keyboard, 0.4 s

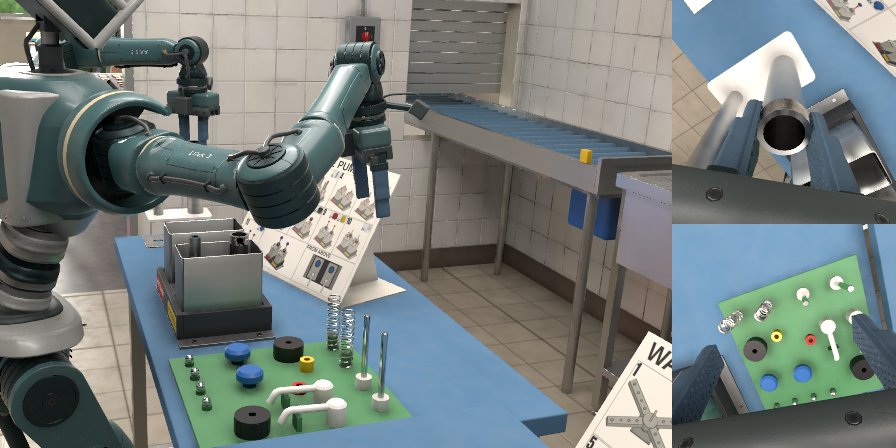R 69 307 1196, 15 99 5, 24 1 -97, 101. L -302 346 1761, 2 100 0, 90 -1 -44, 35. Base. Camera 623, 1 28 96, 100 -4 0

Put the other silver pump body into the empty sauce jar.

L> d26 r43 s81 q1 x10
